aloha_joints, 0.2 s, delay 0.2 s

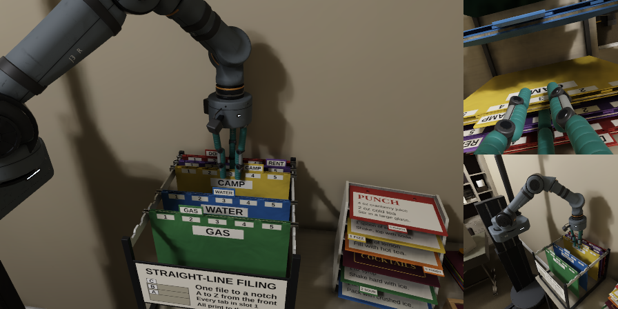R joints -3 -45 47 84 -15 58 -87, 504 330 266, -1 0 -100, -87 -49 1, 27. Torso joints 877. Camera 611 -329 674, -14 87 -47, 99 15 -2
[-0.058, -0.783, 0.813, 1.468, -0.269, 1.013, -1.514, 0.21, 0.877]

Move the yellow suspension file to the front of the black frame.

[-0.055, -0.787, 0.825, 1.471, -0.263, 0.991, -1.506, 0.12, 0.877]
